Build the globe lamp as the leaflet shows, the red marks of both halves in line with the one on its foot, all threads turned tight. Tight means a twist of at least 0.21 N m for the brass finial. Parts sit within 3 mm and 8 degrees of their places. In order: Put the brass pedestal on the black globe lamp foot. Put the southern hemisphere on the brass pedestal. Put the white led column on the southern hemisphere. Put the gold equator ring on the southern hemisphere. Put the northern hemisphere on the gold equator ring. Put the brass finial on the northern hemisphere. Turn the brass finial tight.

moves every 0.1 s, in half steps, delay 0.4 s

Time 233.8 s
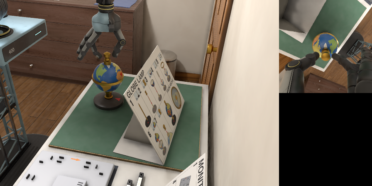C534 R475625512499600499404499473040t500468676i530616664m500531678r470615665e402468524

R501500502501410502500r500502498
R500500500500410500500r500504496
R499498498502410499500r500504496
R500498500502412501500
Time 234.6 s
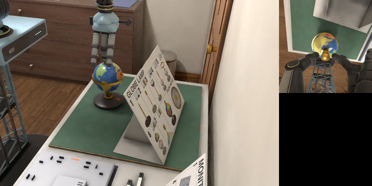C534 R475625512500600499500499400040t500467676i530625657m500530678r470622659e401467515

R500500500501410502500e498502471
R500500500501410502500
R499500498502412501500
R500500500502412501500
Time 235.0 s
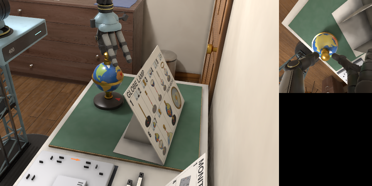C534 R475625512500600499562499422040t500467676i530625657m500530678r470622659e401467511

R500500500500410500500
R499500498500410500500
R499500498501410502500
R500500500501408502500
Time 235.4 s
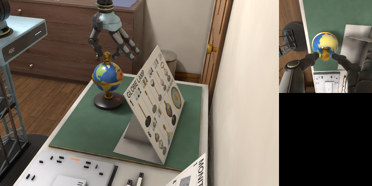C534 R475625512500600500598500478040t500467676i530625657m500530678r470622659e400468506

R500500500500406500500
R500500500500406500500e499508463
R500500500501406502500
R499500498501406502500
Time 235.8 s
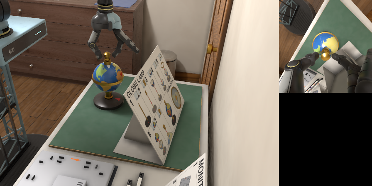C534 R475625512500600500590500544040t500467676i530625657m500530678r470622659e400469501

R500500500501406502500
R500500500500406500500
R502500499502404499500
R498500501501402502500
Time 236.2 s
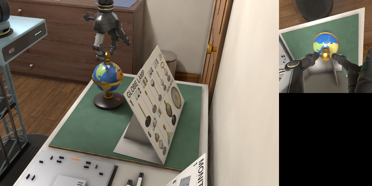C534 R475625512499600500539500592040t500467676i530625657m500530678r470622659e400470493

R499500498501400502500
R500502500501400502500e501522441
R500502500500402500500
R500500500500402500500
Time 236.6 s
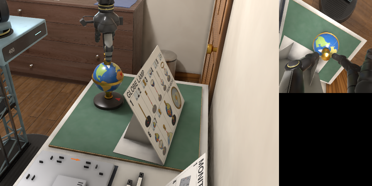C534 R476625512499600500469500595040t500467676i530625657m500530678r470622659e400472485

R500500500501402502500
R500500500501402502500
R500502500502410501500t500502500m500499500r500503497
R500500500500440500500t500505500m500495500
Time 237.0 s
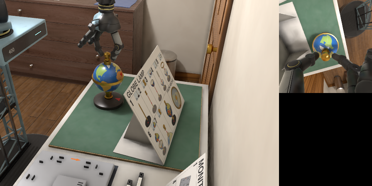C534 R475625512499600499413499549040t500467676i530625657m500530678r470622659e400477474

R500500500500472500500t500509500m500492500
Rt500511500m500490500
Rt500502500m500498500r500503497
Rt500504498i500498502m500493497r500501499
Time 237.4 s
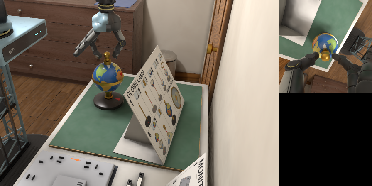C534 R475625512499600499402499479039t500467676i530625657m500530678r470622660e401484461

Rt500508497i500494505m500486495r500497502
R500500500500510500500t500510496i500492507m500484494r500494505
R500500500500544500500t500511497i500492506m500484495r500493505
R500500500499578498500i500492506r500495504
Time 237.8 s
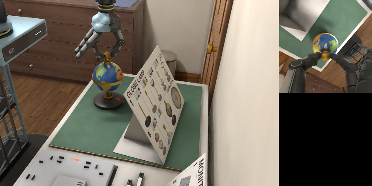C534 R475625512499600499406499467026t500475676i530625657m500524678r470621660e401485459

R500498500499594498500i500492506r500496503
R500498500500598500500i500492505r500494504
R502500499500598500500i500492505r500497502
R500500500498596499500
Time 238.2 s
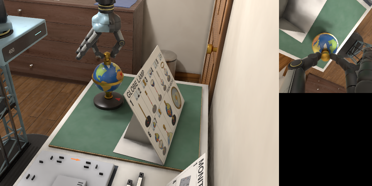C534 R475625512499600500402499480023t500476675i530617663m500522677r470613667e401484461

R500498500498596499500i500494504m500483494r500499501
R500498500499596498500
R502498499499596498500t500510496i500496502r500499500
R502498499500598500500i500500499r500501499
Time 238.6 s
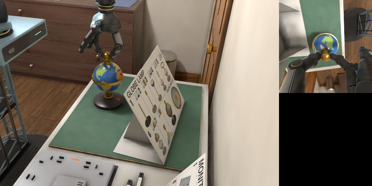C534 R475625512499600500413499550023t500476675i530607671m500523677r470607671e400477474

R502498499500598500500i500501499
R502498499499596498500i500498501e500490534
R502498499499596498500i500495502
R502498499499596498500
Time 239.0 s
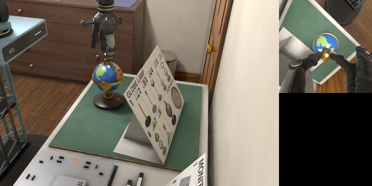C534 R475625512499600500468500595023t500476676i530601674m500523677r470605672e400472486

R502498499498594501500
R502498499498592501500i500498501m500484494
R502498499499592498500
R501498498499592498500
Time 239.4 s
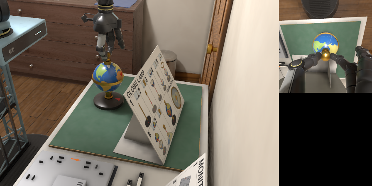C534 R475625512500600501539499592023t500476675i530599675m500522677r470603673e400470493

R499498498500592500500
R501498498500592500500
R499498498500592500500
R500498500498592499500
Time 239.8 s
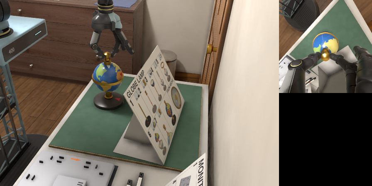C534 R475625512500600500589500545023t500475676i530596676m500522677r470603673e400469501

R500498500498592501500
R499498498500592500500
R499498498499592498500
R500498500499592498500
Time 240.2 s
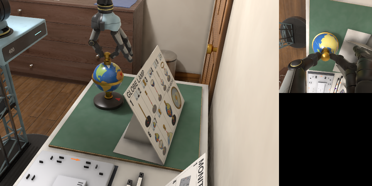C534 R475625512500600501597500478023t500475676i530595676m500522677r470603673e400468506

R500498500500592500500
R500498500500592500500e500500515
R500498500498592501500
R500498500498592499500
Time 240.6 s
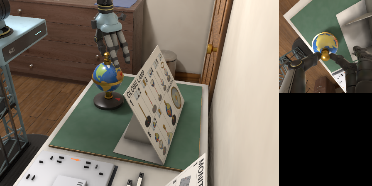C534 R475626512500600500561500420023t500475676i530595676m500522677r470603673e401467511

R500498500499592498500
R500498500499592498500
R500498500500592500500
R500498500500592500500
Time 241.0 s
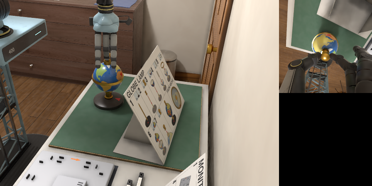C534 R475626512500600499496499400023t500475675i530595676m500522677r470603673e401468515

R500498500500590500500
R500498500500590500500
R501498502500586500500t500508497m500488496r500504498
R501498502498560501500t500503499m500496499r500501499
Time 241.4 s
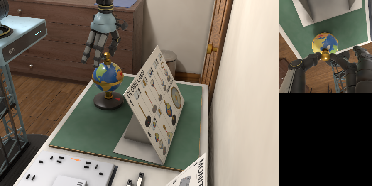C534 R475626512500600499433499426023t500475675i530595676m500522677r470603673e402468520

R500498500498530501500t500499500m500500499r500499500
R500498500500510500500m500500499r500499501
Rt500499500m500500499r500496502
Rt500499500
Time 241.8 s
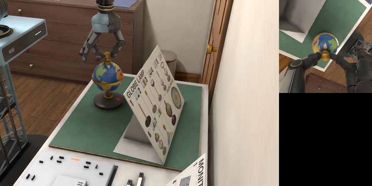C534 R475626512499600500401499483024t500475675i530595676m500522677r470604673e402468524

Rt500496500i500504498m500502500r500501500
Rt500493500i500512494m500506500r500509495
Rt500494500i500517491m500506501r500516489
Ri500516490m500504501r500515489
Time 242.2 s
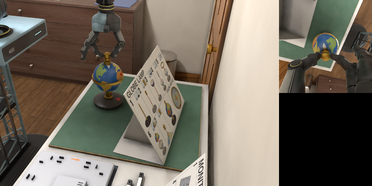C534 R475625512499600500400499497027t500474675i530595676m500525677r470603673e402468525

R500500500500480500500i500514490r500509493
R500500500500444500500i500512491r500507494
R500500500500418500500i500510492r500505496
R500500500500410500500r500505496
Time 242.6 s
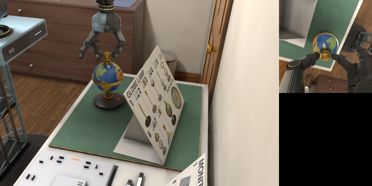C534 R475625512499600500400499497037t500469676i530606671m500529677r470609669e402468525

R500500500500410500500e496498472
R500498500500410500500r500505496
R499498498500410500500r500505496
R498500501501410502500r500505496
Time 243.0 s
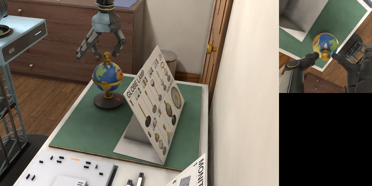C534 R476625512499600499407499462040t500467676i530622660m500531678r470615665e402468523

R500500500501410502500r500505496
R502500499502410501500
R499498498502410499500
R498500501500410500500r500502498
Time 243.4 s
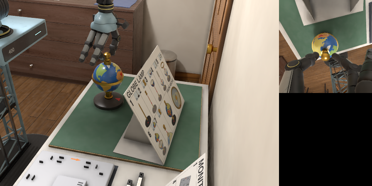C534 R475625512500600499452499412040t500467676i530624658m500531678r470620661e401467518

R498500501500410500500
R500500500501410502500
R499500498501410502500
R500500500501412502500r500503497
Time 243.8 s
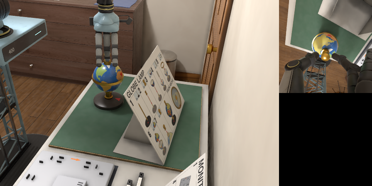C534 R476625512500600499518499402040t500467676i530624657m500531678r470623659e401467514

R500500500502412499500
R500500500502410499500e497502470
R499500498501410502500
R499500498501410502500
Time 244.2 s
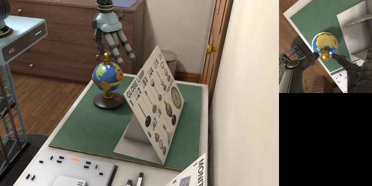C534 R475625512500600499576499435040t500467676i530624657m500531678r470623659e400468510

R500500500501408502500
R500498500500408500500
R500500500500406500500
R500500500501406502500
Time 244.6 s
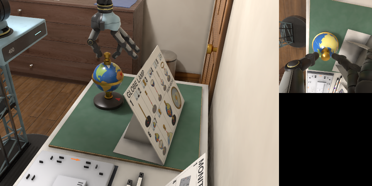C534 R475625512500600500600500496040t500467676i530624657m500531678r470622659e400468505

R500500500501406502500e499508463
R499500498501406502500
R499500498500406500500
R500500500502404499500
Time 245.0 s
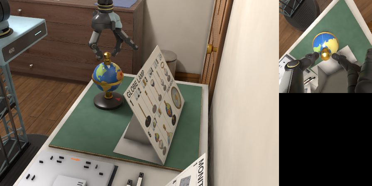C534 R475625512500600500579500561040t500467676i530624657m500531678r470622659e400469499

R500500500501402502500
R500500500501402502500
R500500500501402502500e503518447
R500502500500400500500
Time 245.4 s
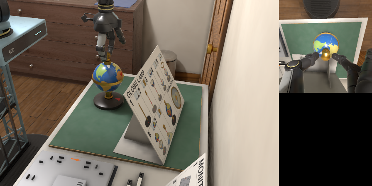C534 R475625512499600500520500598040t500467676i530624657m500531678r470622659e400470492

R500502500500400500500
R500500500501402502500
R500500500501402502500
R500500500502402501500
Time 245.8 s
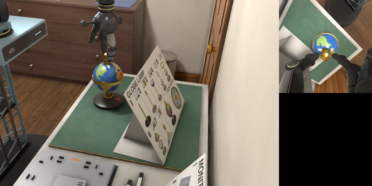C534 R475625512499600500449500586040t500467676i530624657m500531678r470622659e400473482

R501500502502402501500
R501500502500402500500
R500502500500416500500t500503500m500497500r500502498e505538440
R498502501500450500500t500506500m500493500e504534451
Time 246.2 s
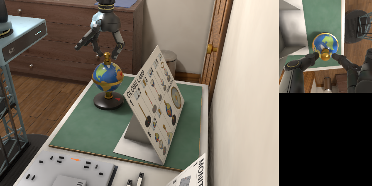C534 R475625512499600499404499528040t500467676i530624657m500531678r470622659e401478471

R500500500500480500500t500509500m500490500
Rm500494500r500503497
Rt500503499i500499500m500495498r500502498
Rt500505498i500496503m500489496r500499500
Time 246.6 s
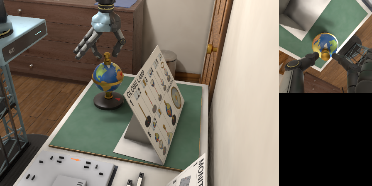C534 R475625512499600499409499459039t500468676i530624657m500530678r470622659e401486457

Rt500509496i500493506m500483493r500496503
R500500500500518500500i500492506r500494505
R500500500500558500500t500510497i500492506m500483494r500495504
R500498500500590500500i500492506r500496503
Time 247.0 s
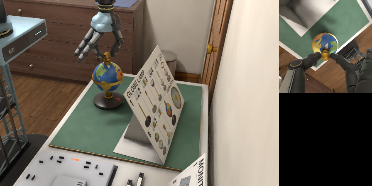C534 R475625512499600499413499451026t500474676i530624658m500524678r470621660e402488454

R500498500499600498500i500492505r500496502
R500498500499600498500i500492505r500497502
R500498500499600498500i500492505r500498501
R500498500500600500500i500492505r500495503
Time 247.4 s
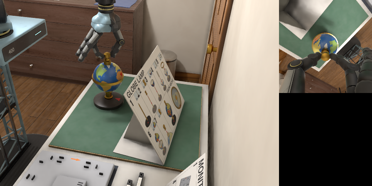C534 R475625512499600499405499468024t500475675i530615665m500522677r470613667e402486457

R500498500500600500500i500492505r500496503
R500498500500598500500i500493503r500496502
R500498500498598499500
R500498500498600499500i500497501r500501499e499484544
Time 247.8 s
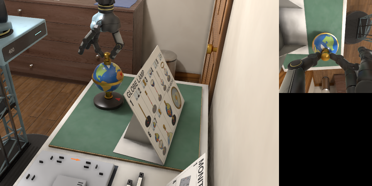C534 R475625512499600500409499542024t500475675i530606671m500522677r470609670e400478471

R500498500500600500500i500498501r500498501
R499498498500598500500r500496502
R500498500499596498500
R500498500499596498500
